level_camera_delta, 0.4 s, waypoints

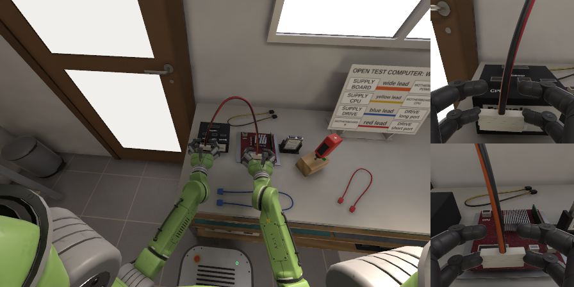R 182 643 415, 9 35 93, 100 0 -10, 31, tips 18 -23 130, 18 23 130, -18 32 132, -18 -31 131. L -44 637 463, 9 16 98, 100 0 -9, 31, tips 18 23 131, 18 -24 130, -18 -32 132, -18 31 131. Base. Camera 1587, 0 81 58, 100 0 0

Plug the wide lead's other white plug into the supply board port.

R513445531560500494500i500500500m500465481r500534481 L511446522535501497499t500500500i500500500m500535481r500465482
